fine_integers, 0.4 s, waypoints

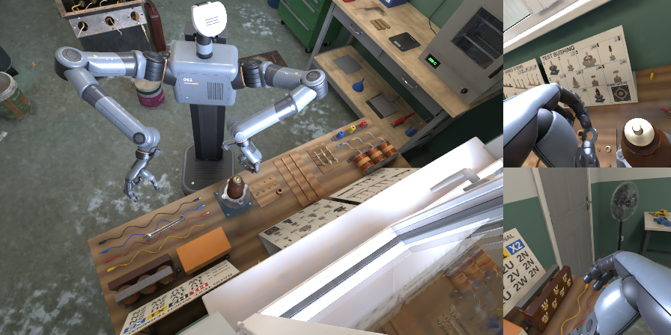R 577 -214 325, 55 34 -76, 52 -86 0, 72, tips 17 2 124, 28 91 125, 6 91 124, -13 40 66. L 437 204 283, 12 -7 -99, -50 -86 0, 7, tips 18 -29 108, 25 -60 109, 6 -44 67, -13 -42 60. Base. Camera 987 66 1344, -46 13 -88, 4 99 12
57688,-21387,32481,-26849,-7489,-9798,7181,1652,236,12370,2757,9063,12459,560,9071,12435,-1311,4025,6638,43727,20375,28259,29890,-8076,2142,667,1758,-2864,10778,2509,-5956,10890,560,-4406,6721,-1341,-4199,5958,0,0,0

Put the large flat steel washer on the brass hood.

57738,-21385,32458,-26838,-7491,-9752,7089,1662,270,12369,2719,9055,12454,560,9088,12436,-1339,4100,6559,46274,17639,28505,29957,-7974,2094,297,1824,-3103,10697,2521,-5680,10768,560,-4404,6770,-1320,-4124,6024,-3,-1,3
